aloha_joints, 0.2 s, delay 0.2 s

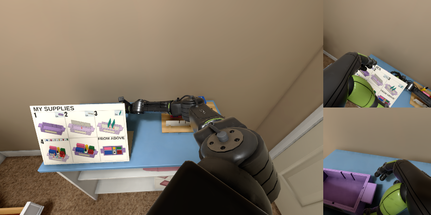R joints 50 47 -70 64 32 -19 104, 665 -342 818, 47 53 -71, 75 -66 -1, 72, tips 15 3 125, 24 90 125, 6 90 125, -10 40 66, -21 39 59. L joints 99 38 -39 97 95 -90 82, 441 81 1375, -12 -77 -62, -99 7 11, 96, tips 15 12 123, 21 -106 124, 4 -106 125, -13 -107 122, -28 -104 102. Torso joints 441. Base. Head -50 43. Camera 77 -65 1416, 47 -57 -68, -77 -64 0
[1.732, 0.662, -0.682, 1.687, 1.658, -1.567, 1.426, 1.00, 0.015, 0.012, 0.123, 0.021, -0.106, 0.124, 0.004, -0.106, 0.125, -0.013, -0.107, 0.122, -0.028, -0.104, 0.102, 0.873, 0.822, -1.219, 1.115, 0.561, -0.325, 1.816, 0.75, 0.015, 0.003, 0.125, 0.024, 0.090, 0.125, 0.006, 0.090, 0.125, -0.010, 0.040, 0.066, -0.021, 0.039, 0.059, 0.441, 0.000, 0.000, 0.000, -0.878, 0.743]

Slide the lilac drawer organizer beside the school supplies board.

[1.732, 0.663, -0.681, 1.690, 1.659, -1.568, 1.428, 1.00, 0.015, 0.012, 0.123, 0.021, -0.106, 0.124, 0.004, -0.106, 0.125, -0.013, -0.107, 0.122, -0.028, -0.104, 0.102, 0.882, 0.761, -1.240, 1.022, 0.577, -0.275, 1.780, 0.75, 0.015, 0.003, 0.125, 0.024, 0.089, 0.125, 0.006, 0.089, 0.125, -0.010, 0.040, 0.066, -0.021, 0.039, 0.059, 0.441, 0.000, 0.000, 0.000, -0.878, 0.742]
